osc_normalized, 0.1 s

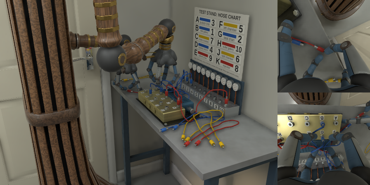R 448 51 973, 0 16 -99, 71 70 11, 61, tips 0 -43 179, 37 0 179, 0 37 179, -44 0 179. L 350 300 855, 1 -5 -100, -96 -29 0, 15, tips 0 17 163, 126 0 172, 0 -17 162, -135 1 167. Camera -201 -1204 1485, 35 86 -38, 92 -39 -3

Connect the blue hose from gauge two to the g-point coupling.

[-0.001, -0.015, 0.132, 0.021, 0.002, 0.013, 0.42, 0.000, 0.029, -0.001, 0.000, 0.000, 0.000, 0.000, 0.000, 0.000, 0.034, 0.001, 0.000, 0.011, 0.002, 0.073, 0.000, 0.000, 0.000, 0.83, 0.000, 0.000, 0.000, 0.025, 0.000, -0.017, 0.000, 0.000, 0.000, 0.027, 0.007, 0.027]
